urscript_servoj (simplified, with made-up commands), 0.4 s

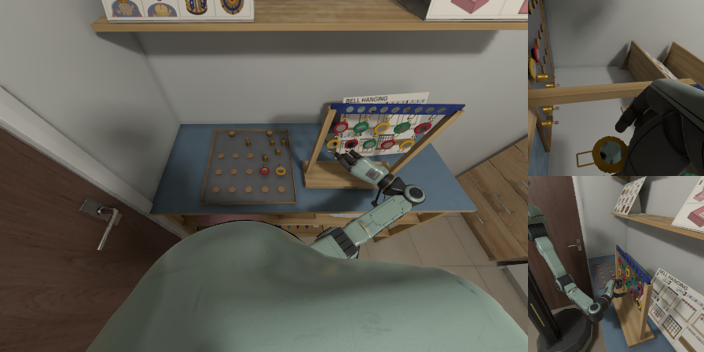R joints 80 35 61 93 -104 -131, 430 -505 952, 92 -7 -38, 28 78 55, 46, tips 20 11 149, 19 100 150, 8 53 88, -13 49 77. Torso joints 583. Base. Camera 96 -23 1550, 51 -18 -84, -33 -94 0
servoj([1.3912, 0.6099, 1.0691, 1.6292, -1.8160, -2.2925])
rq_move(154)
set_thumb([0.020, 0.011, 0.149])
set_index([0.019, 0.100, 0.150])
set_middle([0.008, 0.053, 0.088])
set_ring([-0.013, 0.049, 0.077])
set_torso([0.583])
set_base([0.000, 0.000, 0.0000])

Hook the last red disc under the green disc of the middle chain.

servoj([1.4121, 0.5884, 1.1071, 1.6366, -1.8356, -2.2744])
rq_move(153)
set_thumb([0.020, 0.012, 0.149])
set_middle([0.008, 0.052, 0.089])
set_ring([-0.014, 0.049, 0.079])
set_base([0.000, 0.000, -0.0001])
